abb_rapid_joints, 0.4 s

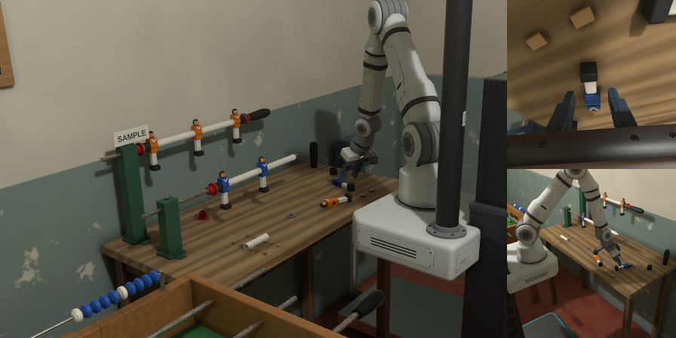R joints 32 35 130 -34 -12 20, 487 -236 56, 43 -12 -90, 28 96 0, 42. Torso joints 526. Base. Camera -644 1293 692, 69 -65 -30, -70 -71 -5
MoveAbsJ [32.1,34.6,130.2,-34.4,-12.4,19.6], vmax, fine, tool0;
g_MoveTo 42.0;
Set_torso [525.7];
Set_base [0.0,0.0,0.0];

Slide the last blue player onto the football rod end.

MoveAbsJ [32.2,36.0,129.3,-34.6,-12.9,19.7], vmax, fine, tool0;
